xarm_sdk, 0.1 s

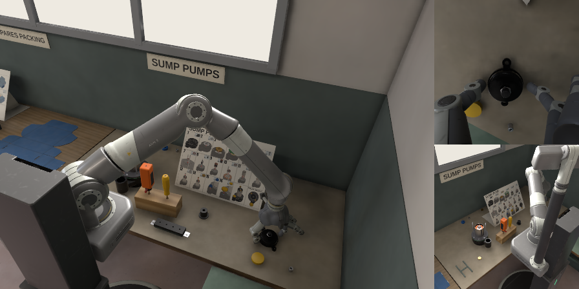R 404 -522 29, 2 -2 -100, 64 -77 2, 85, tips 0 -56 176, 30 125 157, 0 53 178, -30 124 157. Base. Camera -397 -571 1029, 76 28 -59, 37 -93 4
arm.set_servo_cartesian([404.2, -522.1, 28.5, 178.7, -0.1, 39.8])
arm.set_gripper_position(477)
arm.move_thumb(0.0, -55.5, 176.1)
arm.move_index(30.3, 124.6, 156.8)
arm.move_middle(0.0, 53.2, 178.0)
arm.move_ring(-30.3, 124.2, 156.8)
base.move(0.0, 0.0, 0.0)

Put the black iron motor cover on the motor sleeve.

arm.set_servo_cartesian([404.2, -522.2, 22.4, 178.5, -0.1, 39.8])
arm.set_gripper_position(479)
arm.move_thumb(0.0, -55.8, 176.1)
arm.move_index(30.3, 124.2, 157.1)
arm.move_middle(0.0, 53.0, 178.2)
arm.move_ring(-30.3, 124.1, 156.8)
base.move(-0.2, 0.0, 0.0)
